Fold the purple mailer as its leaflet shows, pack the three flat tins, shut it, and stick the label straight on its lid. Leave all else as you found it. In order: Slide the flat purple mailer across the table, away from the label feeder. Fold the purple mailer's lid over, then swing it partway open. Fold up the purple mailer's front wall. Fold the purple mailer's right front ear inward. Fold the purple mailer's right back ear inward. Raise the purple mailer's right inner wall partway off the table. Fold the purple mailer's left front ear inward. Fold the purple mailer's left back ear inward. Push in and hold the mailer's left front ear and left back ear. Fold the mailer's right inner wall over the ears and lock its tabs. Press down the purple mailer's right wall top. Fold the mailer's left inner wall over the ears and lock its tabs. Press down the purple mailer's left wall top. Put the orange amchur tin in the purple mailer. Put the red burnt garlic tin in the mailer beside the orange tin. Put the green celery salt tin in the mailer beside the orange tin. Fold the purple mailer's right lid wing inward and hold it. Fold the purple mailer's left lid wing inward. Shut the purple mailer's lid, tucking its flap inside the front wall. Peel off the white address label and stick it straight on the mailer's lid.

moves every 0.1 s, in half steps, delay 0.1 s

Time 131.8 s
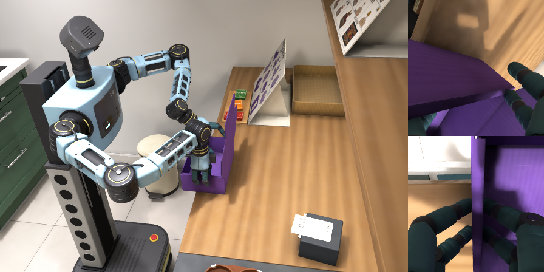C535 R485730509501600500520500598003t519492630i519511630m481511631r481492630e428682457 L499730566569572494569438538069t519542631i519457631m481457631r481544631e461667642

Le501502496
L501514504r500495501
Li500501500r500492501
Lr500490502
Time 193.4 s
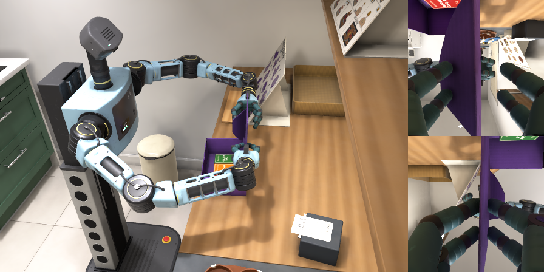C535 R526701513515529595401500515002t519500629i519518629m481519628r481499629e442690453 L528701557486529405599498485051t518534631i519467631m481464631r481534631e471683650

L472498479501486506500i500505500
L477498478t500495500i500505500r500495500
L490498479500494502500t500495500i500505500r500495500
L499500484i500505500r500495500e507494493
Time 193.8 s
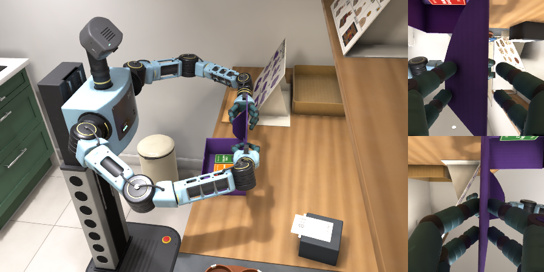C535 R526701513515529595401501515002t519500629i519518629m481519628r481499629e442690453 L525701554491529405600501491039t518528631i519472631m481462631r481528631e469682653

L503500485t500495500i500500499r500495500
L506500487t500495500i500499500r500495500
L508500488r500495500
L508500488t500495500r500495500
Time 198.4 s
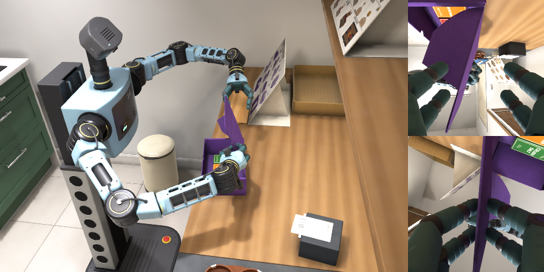C535 R516702514526523594411542515002t519499629i519517629m481517627r481497630e427697443 L522689574501557418600495498060t518538631i519462631m481462631r481538631e461669664

R480518502499500472500 L478444435543498480500e538434452
R490514500499500484500 L476446425543498480500
R496510501 L477452419543498480500
L478460415543496482500
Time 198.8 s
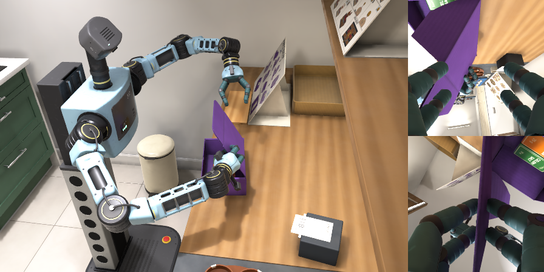C535 R513704514529519594418555515002t518499629i519517629m481517627r481497630e424699442 L518680564509575434599486497060t518538631i519462631m481462631r481538631e467658655

L477468409543494482500
L476478403543492482500
L476486397543490482500
L474494395544490484500
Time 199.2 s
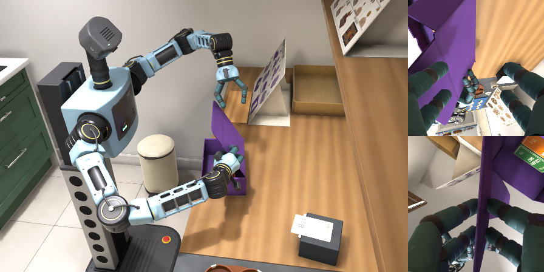C535 R513704514529519594418556515002t518499629i519517629m481517627r481497630e423699442 L515675550519587455597477495060t518538631i519462631m481462631r481538631e474647639

L466502405542490486500
L457512423541490490500
L448524451536490497500
L445536476532492506500
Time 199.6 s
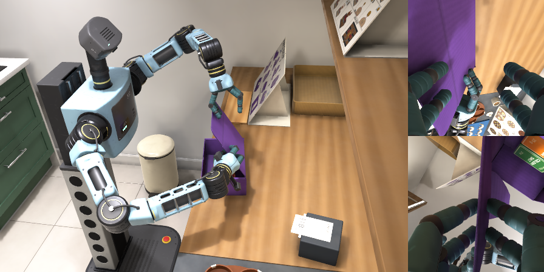C535 R513704514529519594418556514002t518499629i519517629m481517627r481498630e423699442 L510676535527594478596471494059t518538631i519462631m481462631r481538631e475638618

L450550493525494516500
Rt500517490i500474486r500519489 L459560500523494522500e505508460
L474566503517496527500m500497500
Ri500476487r500515491 L488570502515498528500i500494501m500495501
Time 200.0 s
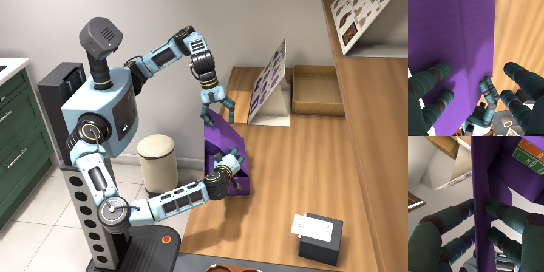C535 R513706514529519594418556514002t518498630i519516629m481521627r481501628e423700442 L502683534520598493598480494055t518538631i519466630m481466631r481538631e475638611

Rt501518488m500472486r500513492 L500568502511500526500m500494501
L511564502506500523500i500493501m500494501
L515556503504500522500
L515548503501500518500m500497500
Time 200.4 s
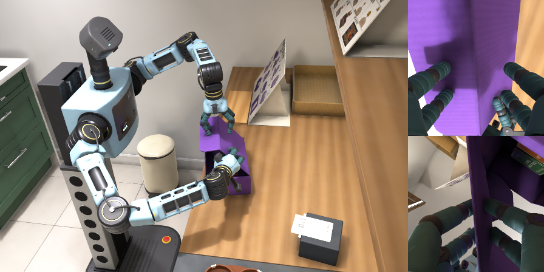C535 R513705514529519594419557514002t518498630i519516629m481521627r481501628e423700443 L502693533505600500600495494058t518538631i519464631m481462631r481538631e477644607

L511532504i500495501m500501500
L507520503i500498501
Rm500474487r500516491
Li500502500m500503500
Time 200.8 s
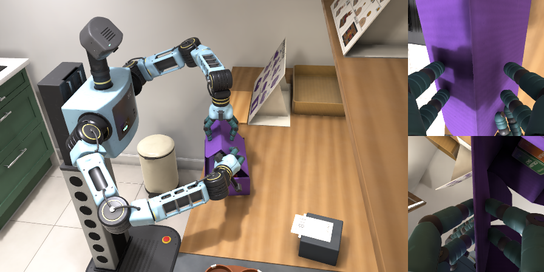C535 R513705514529519594419556514002t518498630i519516629m481519627r481500629e423700442 L504698533498600501600502494064t518538631i519457632m481460631r481538631e478647605

Li500503500
Li500504500m500503500
Li500505500m500503500
Lm500503500
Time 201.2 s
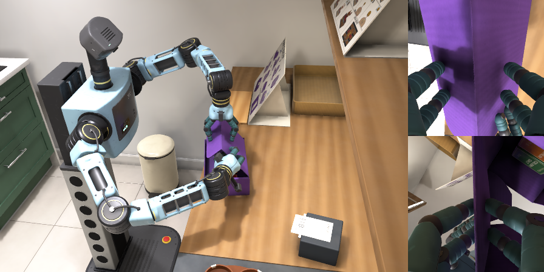C535 R513705514529519594419556514002t518498629i519516629m481519627r481500629e423699442 L504698533498600500600502494063t518538631i519458632m481461631r481538631e478647605

Li500506499m500503500
Rt500519488m500475488r500518489 L501502504
Li500506499
hold
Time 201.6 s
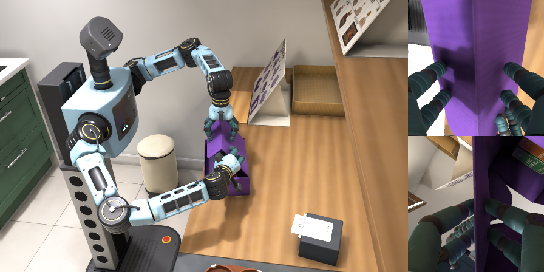C535 R513705514529519594418556514002t518498629i519516629m481519627r481499629e423699442 L503698533498600500600502494061t518538631i519461631m481463631r481538631e478647605

R498500502496492499500t500510495i500487495m500487495r500509495 Li500505500
R499502504489480498500t501500500i500499500m500501500r500501500 Li500505500
R496504503487474496500t500498500i500502500m500502500r500498500
R494508501t500496500i500504500m500504500r500496500
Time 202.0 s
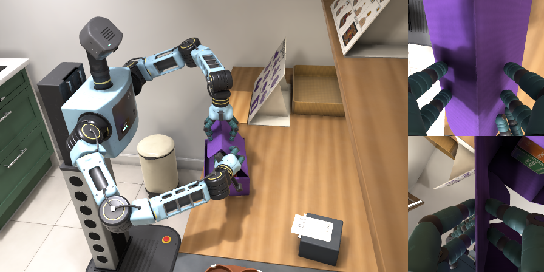C535 R513705514524521595418557508004t519497630i519517629m481519627r481498630e427699444 L503698533498600500600502494060t518538631i519462631m481463631r481538631e478647605

R491510496t500483500i500511500m500512502r500483500 Li500505500m500502501
R490512488t500472500i500527501m500529503r500467499
R490512478500498500500t500465499i500533500m500537502r500461497
R488510470t500478500i500519501m500536499r500473498 Lm500501500
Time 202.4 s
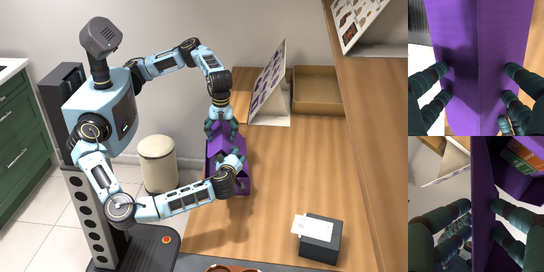C535 R512707513518524595418558501040t518477631i519532630m481536630r481477631e427699444 L504698534498600500600502494058t518538631i519464631m481464631r481538631e478647605

R488508459t500491500i500504500m500516500r500490500
R491508451t500500501i500492501m500501501r500501501 Lm500499500
R493506440m500490502 Li500502501
R495504432i500494500m500487501r500503501
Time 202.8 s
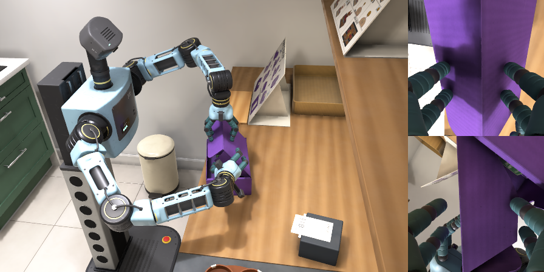C535 R510708506518523596419558501065t518462631i519542631m481558630r481460630e425698442 L504698533498600500600502494058t518538631i519464631m481464631r481538631e478647605

R492504436495502507500m500487501 Li500501501m500499500
R488506458487504519500m500488500
R484508479479506530500m500489500
R480510494474508537500
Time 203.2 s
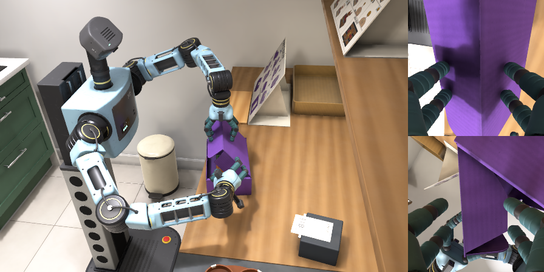C535 R509709496518528595416554500060t518462631i519538631m481544631r481462631e423696440 L504698533498600501600502494059t518538631i519463632m481462631r481538631e478647605

R479512498473508542500
R479512498473508542500 Li500501500
R482512499473508542500
R482512499473508542500 Li500501499
